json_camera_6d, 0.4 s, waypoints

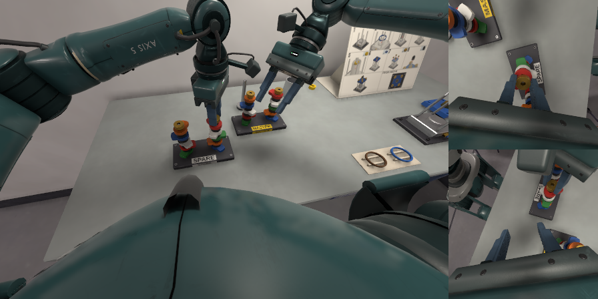R 116 -119 379, -44 79 43, -66 -60 44, 54. L -25 -89 412, 1 59 81, -27 78 -57, 27. Base. Head -11 53. Camera 427, 0 -60 -80
{"right": {"position": [0.116, -0.119, 0.379], "rotation": [-0.611, 0.089, -0.787, -0.661, -0.605, 0.444], "gripper": 0.054}, "left": {"position": [-0.025, -0.089, 0.412], "rotation": [0.962, 0.215, -0.165, -0.271, 0.777, -0.569], "gripper": 0.027}, "base": [0.000, 0.000, 0.000], "head": [-0.199, 0.932]}

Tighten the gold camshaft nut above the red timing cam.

{"right": {"position": [0.116, -0.119, 0.379], "rotation": [-0.611, 0.091, -0.786, -0.661, -0.605, 0.444], "gripper": 0.054}, "left": {"position": [-0.026, -0.088, 0.413], "rotation": [0.354, 0.749, -0.560, -0.935, 0.289, -0.205], "gripper": 0.000}, "base": [0.000, 0.000, 0.000], "head": [-0.201, 0.929]}
